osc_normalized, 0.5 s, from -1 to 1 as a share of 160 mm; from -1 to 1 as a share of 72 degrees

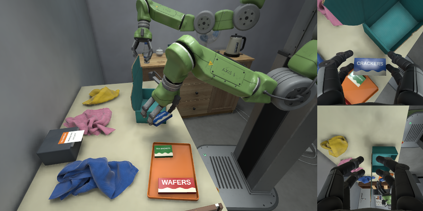R 577 -219 936, 7 42 -90, -100 2 -7, 28, tips 18 -22 147, 18 22 147, -18 22 147, -18 -21 147. L 485 130 839, 27 -26 -93, -71 -70 -1, 81, tips 18 49 146, 18 -48 146, -18 -49 147, -18 49 147. Base. Camera 473 572 1179, 2 -82 -57, -100 -2 0

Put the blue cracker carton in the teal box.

[0.001, -0.002, -0.001, 0.000, 0.000, 0.000, 0.56, 0.000, 0.000, 0.000, 0.000, 0.000, 0.000, 0.000, 0.000, 0.000, 0.000, 0.000, 0.000, 0.226, -0.697, -0.011, -0.034, -0.094, 0.469, -0.28, 0.000, 0.000, 0.000, 0.000, 0.000, 0.000, 0.000, 0.000, 0.000, 0.000, 0.000, 0.000, 0.000, 0.000, 0.000]
